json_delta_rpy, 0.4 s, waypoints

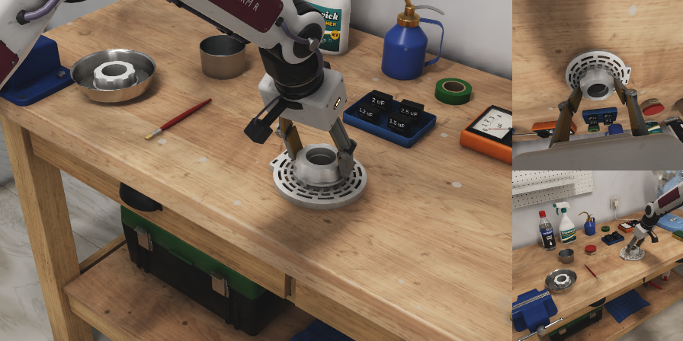R 736 -30 48, 40 5 -92, -13 99 0, 73. Camera -15 -525 685, 62 51 -60, 63 -78 0

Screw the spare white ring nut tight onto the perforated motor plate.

{"arm": {"position": {"x": -2.8, "y": 1.2, "z": -15.1}, "rotation": {"roll": -0.1, "pitch": 0.5, "yaw": -7.7}, "grip": 0.44}}
